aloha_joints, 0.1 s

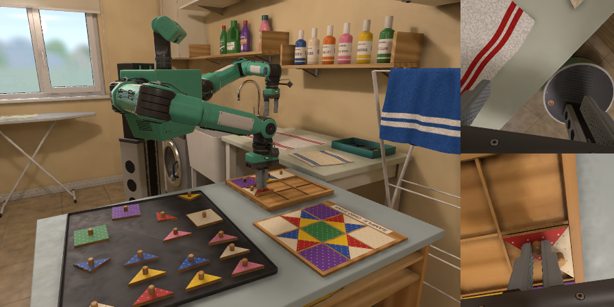R joints 93 33 -107 95 -89 75 92, 606 -151 43, 0 -1 -100, -51 -86 1, 11. L joints -9 105 17 127 106 -87 40, 406 412 221, 0 0 -100, 0 -100 0, 110. Torso joints 641. Base. Camera 1021 -1093 439, -48 84 -26, 87 50 -1
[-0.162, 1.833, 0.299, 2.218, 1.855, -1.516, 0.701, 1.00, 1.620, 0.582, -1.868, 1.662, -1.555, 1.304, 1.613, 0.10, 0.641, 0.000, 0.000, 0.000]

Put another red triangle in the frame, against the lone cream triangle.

[-0.162, 1.833, 0.299, 2.218, 1.855, -1.516, 0.701, 1.00, 1.617, 0.584, -1.869, 1.663, -1.559, 1.301, 1.612, 0.00, 0.641, 0.000, 0.000, 0.000]
